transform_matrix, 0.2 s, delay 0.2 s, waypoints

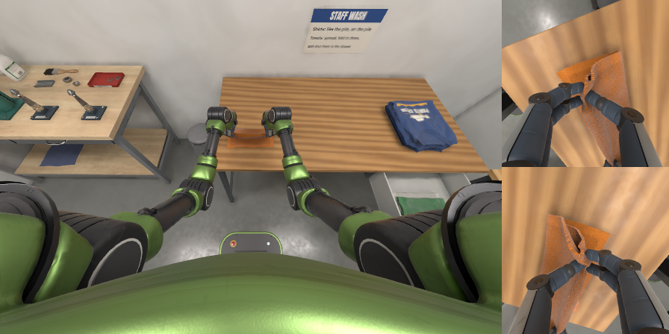R 694 -96 909, 7 0 -100, -90 -42 -6, 0, tips 0 -8 142, 12 8 144, -12 8 144. L 696 106 909, 7 0 -100, 90 -42 6, 0, tips 0 8 142, 12 -9 145, -12 -10 145. Base. Head 0 63. Camera 99 0 1663, 45 0 -89, 0 -100 0
right matrix: 0.420 -0.905 0.069 0.694 -0.907 -0.421 0.002 -0.096 0.027 -0.063 -0.998 0.909; gripper: 0.000; thumb: 0.000 -0.008 0.142; index: 0.012 0.008 0.144; middle: -0.012 0.008 0.144
left matrix: 0.420 0.905 0.071 0.696 0.907 -0.421 -0.001 0.106 0.029 0.065 -0.997 0.909; gripper: 0.000; thumb: 0.000 0.008 0.142; index: 0.012 -0.009 0.145; middle: -0.012 -0.010 0.145
base: 0.000 0.000 0.000
head: -0.002 1.099

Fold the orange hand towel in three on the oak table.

right matrix: 0.415 -0.906 0.085 0.704 -0.909 -0.416 0.003 -0.096 0.033 -0.078 -0.996 0.949; thumb: 0.000 0.009 0.133; index: 0.012 -0.005 0.138; middle: -0.012 -0.007 0.137
left matrix: 0.420 0.905 0.071 0.706 0.907 -0.421 -0.001 0.106 0.029 0.065 -0.997 0.949; thumb: 0.000 -0.009 0.133; index: 0.012 0.005 0.138; middle: -0.012 0.005 0.138
base: 0.001 0.000 0.000
head: -0.009 1.101
